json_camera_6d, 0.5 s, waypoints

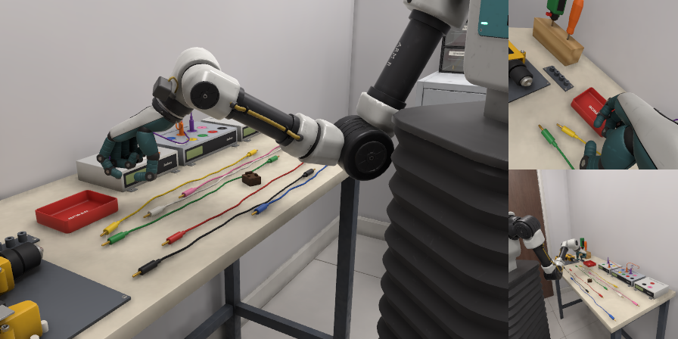R -216 21 869, -10 98 18, -97 -13 19, 11, tips 17 29 107, 17 66 108, 6 44 74, -10 40 66, -21 39 60. Base. Camera 390, -1 -94 -33
{"arm": {"position": [-0.216, 0.021, 0.869], "rotation": [-0.212, 0.158, -0.964, -0.972, -0.133, 0.192], "gripper": 0.011, "thumb": [0.017, 0.029, 0.107], "index": [0.017, 0.066, 0.108], "middle": [0.006, 0.044, 0.074], "ring": [-0.010, 0.040, 0.066], "little": [-0.021, 0.039, 0.060]}, "base": [0.000, 0.000, 0.000]}

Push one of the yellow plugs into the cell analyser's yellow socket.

{"arm": {"position": [-0.236, 0.037, 0.865], "rotation": [-0.498, -0.027, -0.867, -0.839, -0.238, 0.490], "gripper": 0.008, "thumb": [0.017, 0.029, 0.105], "index": [0.018, 0.063, 0.107], "middle": [0.006, 0.043, 0.073], "ring": [-0.010, 0.040, 0.065], "little": [-0.021, 0.039, 0.058]}, "base": [0.000, 0.000, 0.001]}
